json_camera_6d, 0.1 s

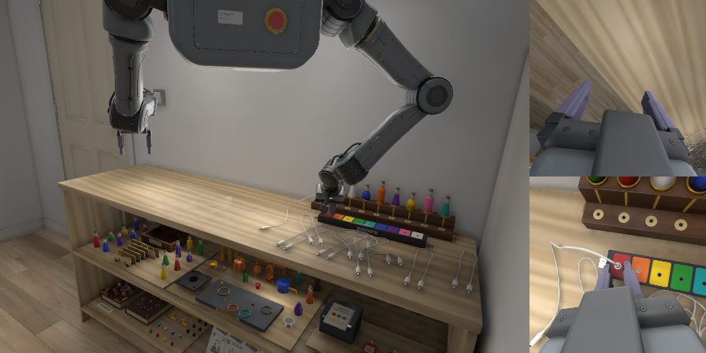R 229 119 1156, 8 63 78, 98 9 -17, 23. L -519 -104 1285, -3 96 28, 98 -3 22, 94. Base. Camera 479, 3 -96 -28
{"right": {"position": [0.229, 0.119, 1.156], "rotation": [0.173, -0.775, 0.607, 0.982, 0.087, -0.169], "gripper": 0.023}, "left": {"position": [-0.519, -0.104, 1.285], "rotation": [-0.215, -0.277, 0.937, 0.976, -0.029, 0.215], "gripper": 0.094}, "base": [0.000, 0.000, 0.000]}

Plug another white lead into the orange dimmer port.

{"right": {"position": [0.229, 0.112, 1.149], "rotation": [0.174, -0.706, 0.687, 0.983, 0.085, -0.161], "gripper": 0.023}, "left": {"position": [-0.519, -0.104, 1.285], "rotation": [-0.214, -0.277, 0.937, 0.976, -0.029, 0.215], "gripper": 0.094}, "base": [0.000, 0.000, 0.000]}
